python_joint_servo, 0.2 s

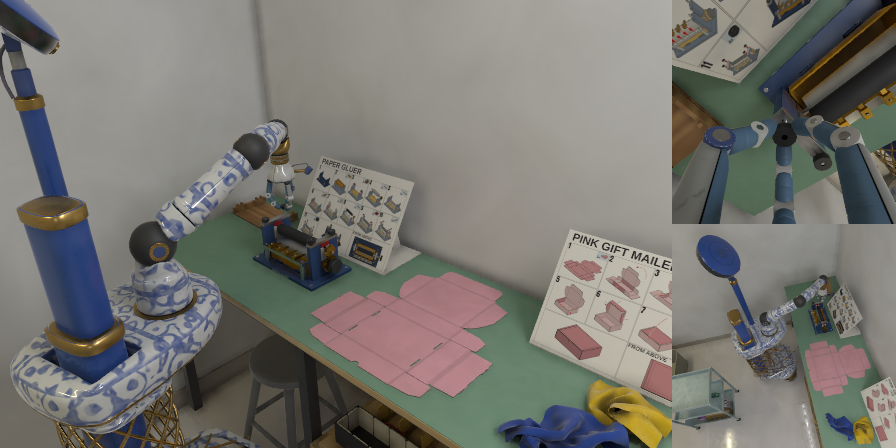R joints 27 58 62 70 -50 79 -153, 627 37 169, -1 -1 -100, -100 -6 1, 19, tips 0 -17 146, 16 9 146, -16 9 146. Torso joints 516. Base. Camera -745 -1068 915, 75 50 -43, 53 -85 -6
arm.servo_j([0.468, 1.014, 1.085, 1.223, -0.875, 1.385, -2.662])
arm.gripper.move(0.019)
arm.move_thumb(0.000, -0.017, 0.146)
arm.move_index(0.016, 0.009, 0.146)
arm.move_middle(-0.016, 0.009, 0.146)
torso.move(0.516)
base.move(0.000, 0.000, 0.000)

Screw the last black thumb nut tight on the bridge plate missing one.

arm.servo_j([0.475, 1.011, 1.082, 1.247, -0.881, 1.364, -2.652])
arm.gripper.move(0.005)
arm.move_thumb(0.000, -0.008, 0.142)
arm.move_index(0.003, 0.002, 0.140)
arm.move_middle(-0.005, 0.003, 0.140)
